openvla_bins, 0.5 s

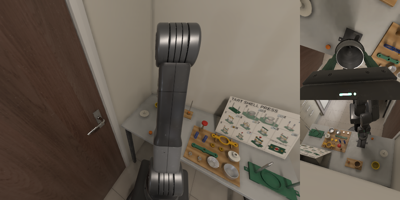R 138 138 763, 0 77 63, 100 4 -5, 79. Base. Camera 760, 0 -77 -63

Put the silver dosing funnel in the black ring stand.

128 129 129 128 128 128 213 128 128 128
